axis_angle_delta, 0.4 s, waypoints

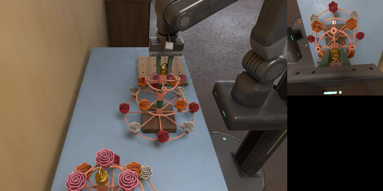R 465 51 284, 0 0 -100, 100 2 0, 27. Base. Camera 571 662 727, -4 -73 -68, -100 4 2

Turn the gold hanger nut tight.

position: 0.0 -0.2 0.1; rotation: -0.03 0.01 -1.00 17.5; gripper: 1.8
base: 0.0 0.0 0.0
